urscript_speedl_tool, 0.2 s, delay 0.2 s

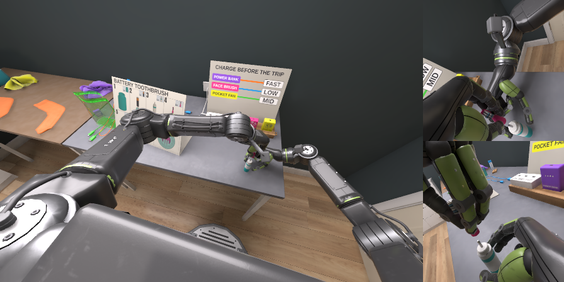R 174 561 309, -75 53 -41, -49 -1 87, 36, tips 15 21 124, 24 71 125, 6 73 125, -10 41 66, -22 39 60. L 171 477 311, 0 100 2, -87 1 -49, 3, tips 15 -35 124, 24 -53 125, 7 -53 126, -10 -43 56, -22 -42 51. Base. Camera 618, 0 79 62, 100 0 0

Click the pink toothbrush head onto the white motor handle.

speedl(in_tool([0.000, 0.000, 0.003, 0.00, 0.00, 0.00]), a=5) # right
rq_move(191) # right
set_thumb([0.000, 0.012, 0.000]) # right
set_index([0.000, -0.012, 0.000]) # right
set_middle([0.000, -0.012, 0.000]) # right
set_ring([0.000, 0.000, 0.000]) # right
set_little([0.000, 0.000, 0.000]) # right
speedl(in_tool([0.000, 0.000, 0.000, 0.00, 0.00, 0.00]), a=5) # left
rq_move(255) # left
set_thumb([0.000, 0.000, 0.000]) # left
set_index([0.000, 0.000, 0.000]) # left
set_middle([0.000, 0.000, 0.000]) # left
set_ring([0.000, 0.000, 0.000]) # left
set_little([0.000, 0.000, 0.000]) # left
set_base([0.000, 0.000, 0.00])
